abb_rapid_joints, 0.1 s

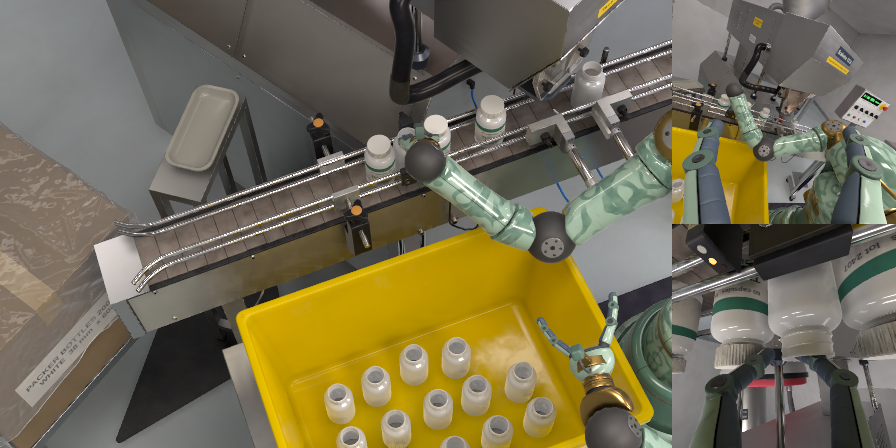R joints 58 -6 42 84 -81 -89 -43, 399 -442 999, -21 -71 -67, 96 -29 0, 13, tips 0 -12 96, 0 12 97. L joints 84 39 -36 85 145 -78 72, 387 81 1297, -22 -97 -7, -90 17 40, 83, tips 0 50 96, 0 -49 97. Torso joints 381. Camera 786 518 2540, -11 -48 -87, -94 35 -8
T_ROB_R: MoveAbsJ [58.1,-5.5,42.3,84.4,-80.9,-89.2,-42.9], vmax, fine, tool0;
T_ROB_R: g_MoveTo 12.7;
T_ROB_R: Set_thumb [0.0,-12.0,96.3];
T_ROB_R: Set_index [0.0,11.6,97.0];
T_ROB_L: MoveAbsJ [84.3,39.4,-35.6,85.0,144.5,-78.2,72.3], vmax, fine, tool0;
T_ROB_L: g_MoveTo 83.2;
T_ROB_L: Set_thumb [0.0,49.7,96.4];
T_ROB_L: Set_index [0.0,-49.4,96.7];
Set_torso [381.4];

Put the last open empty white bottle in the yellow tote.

T_ROB_R: g_MoveTo 1.9;
T_ROB_R: Set_thumb [0.0,-7.0,96.3];
T_ROB_R: Set_index [0.0,5.6,97.0];
